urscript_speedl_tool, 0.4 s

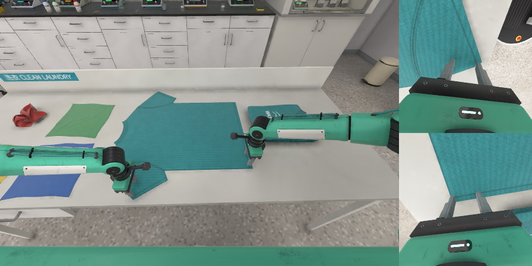R 232 672 431, 0 100 0, -2 0 100, 52. L -280 675 288, 0 100 0, 1 0 -100, 52. Base. Head 0 49. Camera 1505, 0 75 66, 100 0 0

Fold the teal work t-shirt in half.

speedl(in_tool([0.001, 0.002, 0.005, 0.00, 0.00, 0.00]), a=5) # right
rq_move(135) # right
speedl(in_tool([0.002, 0.001, 0.005, 0.00, 0.00, 0.00]), a=5) # left
rq_move(135) # left
set_base([0.000, 0.000, 0.000])
set_head([0.00, 0.00])
